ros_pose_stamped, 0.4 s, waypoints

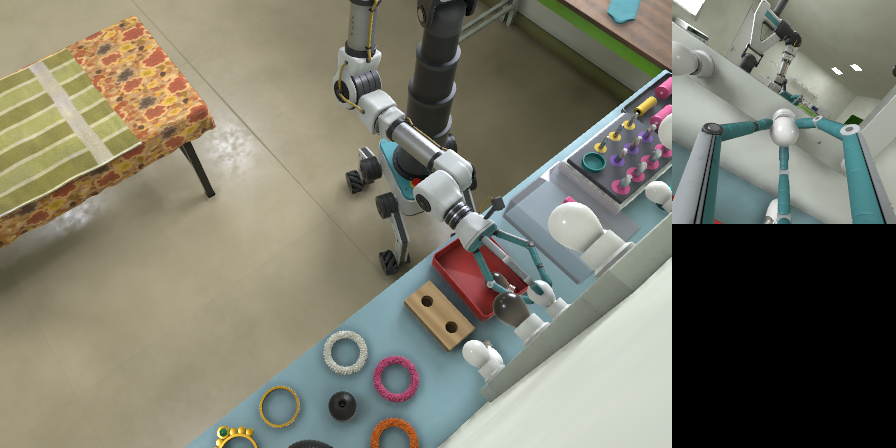R 737 -128 205, 94 34 0, 34 -94 8, 37, tips 0 -25 199, 21 13 199, -22 13 198. Base. Camera 973 -588 1194, -46 12 -88, 32 95 -4
pose: {position: {x: 0.7372, y: -0.1283, z: 0.2051}, orientation: {x: -0.691, y: -0.152, z: -0.701, w: 0.094}}
gripper: {position: 0.0373}
thumb: {thumb_x: 0.0000, thumb_y: -0.0247, thumb_z: 0.1986}
index: {index_x: 0.0212, index_y: 0.0131, index_z: 0.1989}
middle: {middle_x: -0.0221, middle_y: 0.0127, middle_z: 0.1985}
base: {forward: 0.0000, left: 0.0000, turn_left: 0.000}

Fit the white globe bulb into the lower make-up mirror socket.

pose: {position: {x: 0.7362, y: -0.1293, z: 0.2058}, orientation: {x: -0.705, y: -0.023, z: -0.675, w: 0.215}}
gripper: {position: 0.0225}
thumb: {thumb_x: 0.0010, thumb_y: -0.0081, thumb_z: 0.1942}
index: {index_x: -0.0068, index_y: -0.0008, index_z: 0.1879}
middle: {middle_x: 0.0049, middle_y: 0.0017, middle_z: 0.1895}
base: {forward: -0.0001, left: -0.0001, turn_left: 0.000}
